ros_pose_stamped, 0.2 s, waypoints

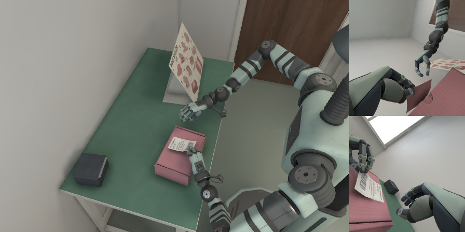R 545 -56 926, 42 45 -79, 54 58 61, 16, tips 13 25 104, 18 54 105, 3 54 106, -11 54 102. L 473 65 893, 65 -66 -37, -26 27 -93, 0, tips 13 -34 103, 19 -41 105, 5 -41 104, -8 -36 47. Base. Camera 308 656 1830, 25 -60 -76, -92 -38 0
right_pose: {position: {x: 0.5450, y: -0.0559, z: 0.9258}, orientation: {x: 0.345, y: 0.881, z: 0.301, w: 0.119}}
right_gripper: {position: 0.0159}
right_thumb: {thumb_x: 0.0128, thumb_y: 0.0250, thumb_z: 0.1044}
right_index: {index_x: 0.0177, index_y: 0.0535, index_z: 0.1052}
right_middle: {middle_x: 0.0032, middle_y: 0.0535, middle_z: 0.1057}
right_ring: {ring_x: -0.0107, ring_y: 0.0545, ring_z: 0.1022}
left_pose: {position: {x: 0.4730, y: 0.0649, z: 0.8926}, orientation: {x: -0.312, y: 0.767, z: -0.519, w: 0.214}}
left_gripper: {position: 0.0000}
left_thumb: {thumb_x: 0.0125, thumb_y: -0.0341, thumb_z: 0.1035}
left_index: {index_x: 0.0191, index_y: -0.0409, index_z: 0.1051}
left_middle: {middle_x: 0.0052, middle_y: -0.0413, middle_z: 0.1044}
left_ring: {ring_x: -0.0082, ring_y: -0.0360, ring_z: 0.0469}
base: {forward: 0.0000, left: 0.0000, turn_left: 0.000}

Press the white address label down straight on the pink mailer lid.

right_thumb: {thumb_x: 0.0126, thumb_y: 0.0242, thumb_z: 0.1045}
right_index: {index_x: 0.0177, index_y: 0.0537, index_z: 0.1052}
right_middle: {middle_x: 0.0033, middle_y: 0.0534, middle_z: 0.1058}
right_ring: {ring_x: -0.0107, ring_y: 0.0544, ring_z: 0.1023}
left_pose: {position: {x: 0.4716, y: 0.0606, z: 0.8921}, orientation: {x: -0.327, y: 0.761, z: -0.514, w: 0.223}}
left_thumb: {thumb_x: 0.0158, thumb_y: -0.0591, thumb_z: 0.0905}
left_index: {index_x: 0.0154, index_y: -0.0264, index_z: 0.0978}
left_middle: {middle_x: 0.0035, middle_y: -0.0275, middle_z: 0.0946}
left_ring: {ring_x: -0.0082, ring_y: -0.0360, ring_z: 0.0468}
